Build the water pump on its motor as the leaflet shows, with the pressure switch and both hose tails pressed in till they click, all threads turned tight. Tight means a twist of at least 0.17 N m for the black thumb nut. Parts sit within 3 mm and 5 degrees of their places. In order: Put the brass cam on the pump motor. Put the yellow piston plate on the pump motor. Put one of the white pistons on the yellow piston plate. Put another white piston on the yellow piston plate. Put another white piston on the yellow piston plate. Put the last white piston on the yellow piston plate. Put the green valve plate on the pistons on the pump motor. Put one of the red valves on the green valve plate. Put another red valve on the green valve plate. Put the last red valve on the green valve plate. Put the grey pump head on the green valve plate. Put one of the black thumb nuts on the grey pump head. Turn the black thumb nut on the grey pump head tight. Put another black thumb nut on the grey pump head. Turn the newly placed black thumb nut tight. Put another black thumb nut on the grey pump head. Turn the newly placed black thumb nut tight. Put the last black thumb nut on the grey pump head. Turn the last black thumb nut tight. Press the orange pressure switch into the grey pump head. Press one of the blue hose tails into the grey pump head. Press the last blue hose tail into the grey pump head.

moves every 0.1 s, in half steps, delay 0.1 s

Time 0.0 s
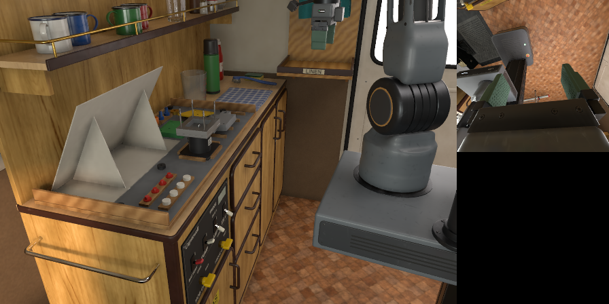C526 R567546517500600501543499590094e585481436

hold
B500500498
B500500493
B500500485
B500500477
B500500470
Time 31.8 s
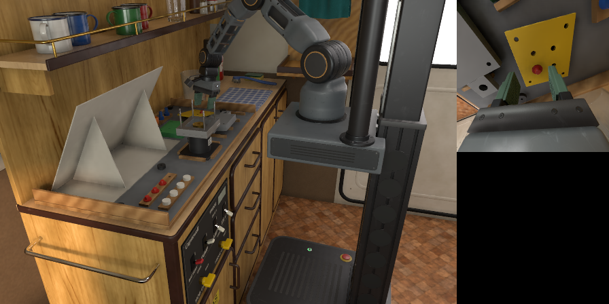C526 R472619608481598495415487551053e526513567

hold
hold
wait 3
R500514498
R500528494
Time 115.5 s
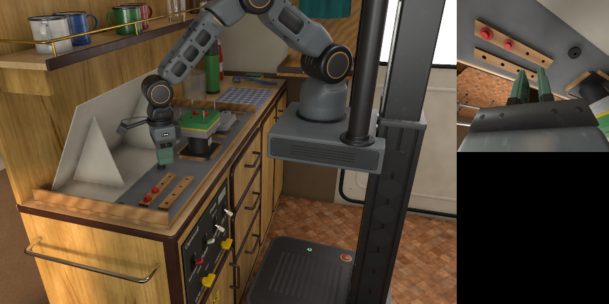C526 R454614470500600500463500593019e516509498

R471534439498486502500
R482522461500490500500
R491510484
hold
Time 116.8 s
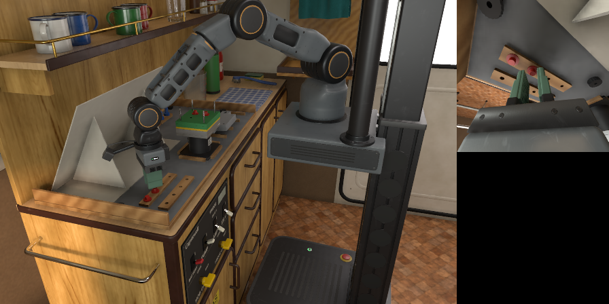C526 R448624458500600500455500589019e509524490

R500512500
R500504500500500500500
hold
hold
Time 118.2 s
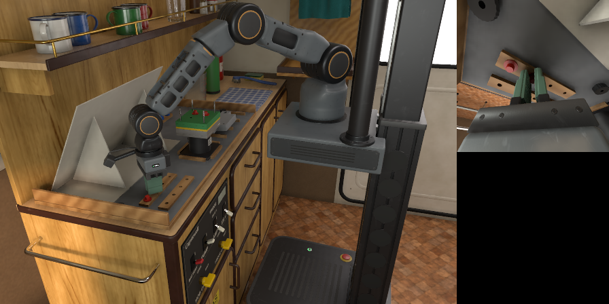C526 R448627458499600500455500589011e508526489

R502474506
R511456528500506500500
R520446553500514500500
R527444575500520500500
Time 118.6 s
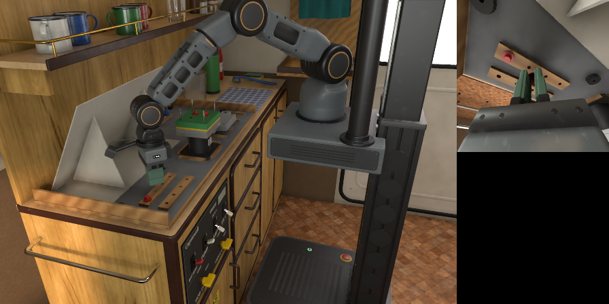C526 R450620462499600500457500590011e510521491

R532448589500524500500
R534450593500524498500
R534448593500524498500
R534450595500526500500
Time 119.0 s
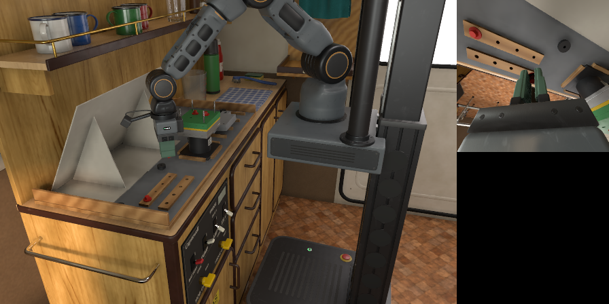C526 R457609480499600499473501596011e517506501

R534450595502526500500
R534450595502524498500
R534450593502524498500
R534450593500524500500
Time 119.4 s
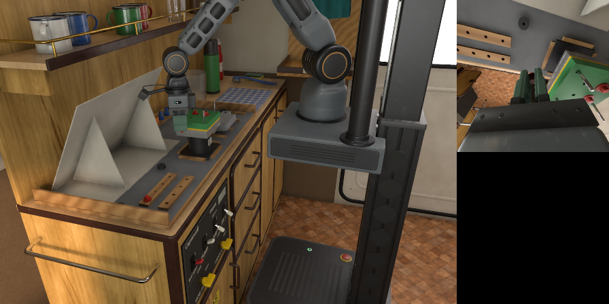C526 R464598500499600500491500600011e527495512

R530454591500522500500
R512476582500516498500
R495498564
R490506537502502500500
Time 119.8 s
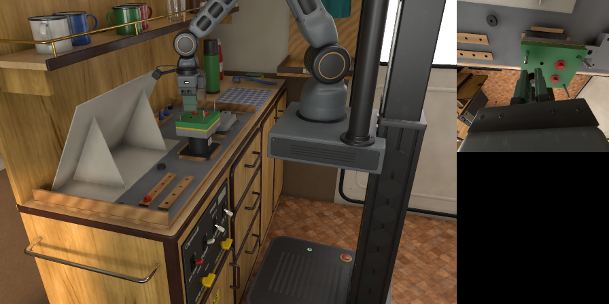C526 R469591518499600499505501600011e536489520

R497502514
hold
hold
hold
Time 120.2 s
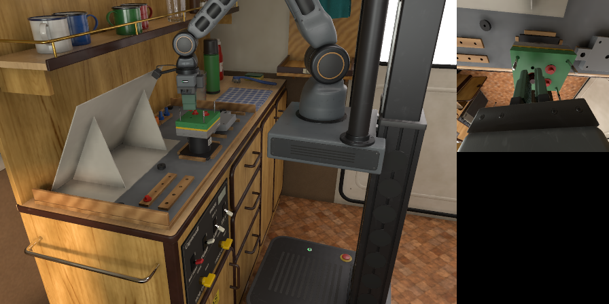C526 R468592522499600500505500600011e535489522

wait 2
R500516500
R500528498
R500528498
R500518500
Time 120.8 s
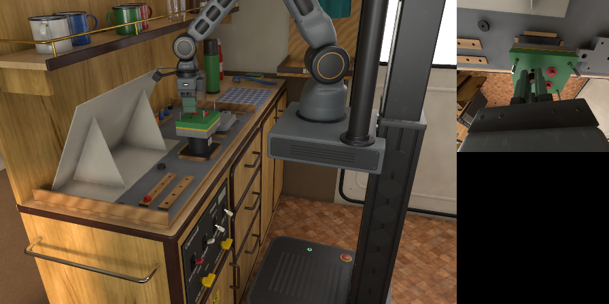C526 R468595521499600500505500600011e533490522

R500514502
R500512502
R500508500
hold
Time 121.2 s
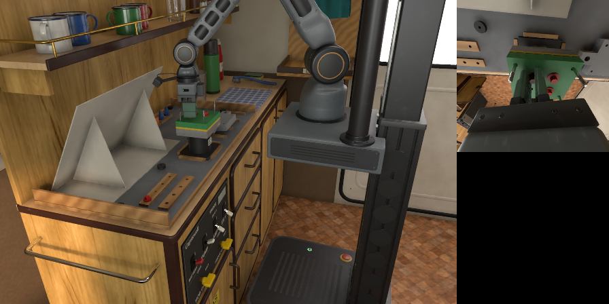C526 R468598522499600500505500600011e531491522

hold
R500500500500500498508
hold
R500500500500500500500
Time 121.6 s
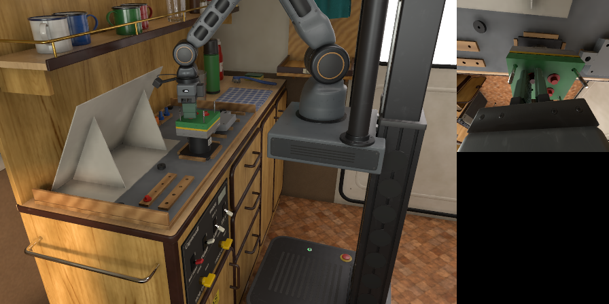C526 R468599521500600500505500600011e531491522

hold
hold
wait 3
R500492500
R500478500
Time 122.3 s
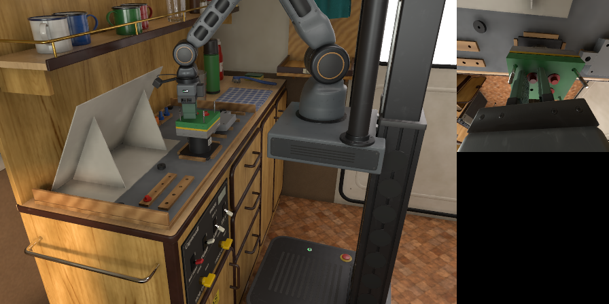C526 R468598521499600500505500600019e531491522

R501470484
R506474456500498500500
R499492428500494500500
R484516413500486500500
